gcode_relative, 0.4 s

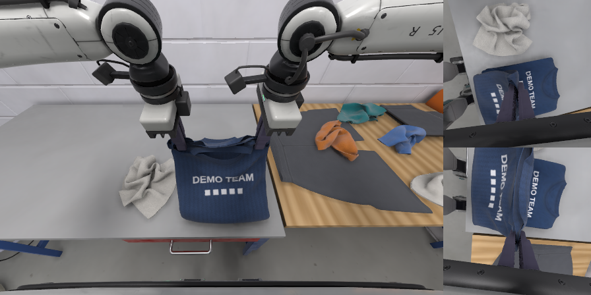R 429 -103 1037, 18 0 -98, 98 2 18, 9. L 424 107 1037, 19 0 -98, 98 2 19, 6. Base. Head 0 48. Camera 149 0 1328, 67 0 -74, 0 -100 0

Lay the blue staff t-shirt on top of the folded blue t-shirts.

T1 G91 G1 X36.0 Y0.5 Z-32.5 A0.4 B0.7 C0.4 S5.5
T2 G91 G1 X35.9 Y0.4 Z-31.8 A0.2 B0.6 C-0.1 S6.1
